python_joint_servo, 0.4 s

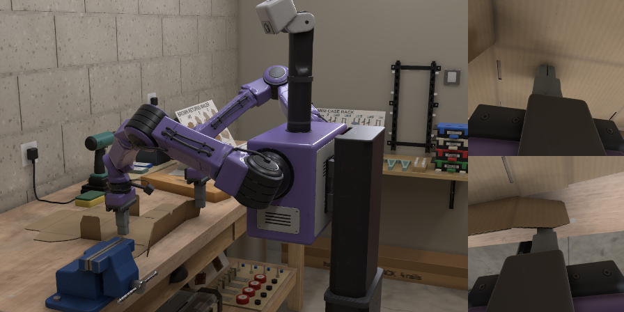R joints 136 38 40 121 -46 -70 75, 417 -167 935, 0 0 -100, 8 -100 0, 0. L joints 116 5 42 74 -26 -68 67, 567 43 895, 1 -5 -100, 7 -100 5, 0. Torso joints 727. Base. Camera -398 1443 1487, 39 -90 -22, -92 -40 0
right.servo_j([2.378, 0.667, 0.695, 2.117, -0.799, -1.228, 1.314])
right.gripper.move(0.000)
left.servo_j([2.018, 0.093, 0.741, 1.288, -0.461, -1.187, 1.172])
left.gripper.move(0.000)
torso.move(0.727)
base.move(0.000, 0.000, 0.000)

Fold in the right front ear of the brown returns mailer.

right.servo_j([2.227, 0.543, 0.762, 1.794, -0.699, -1.290, 1.174])
left.servo_j([1.993, 0.089, 0.734, 1.278, -0.470, -1.174, 1.162])
left.gripper.move(0.005)
torso.move(0.726)
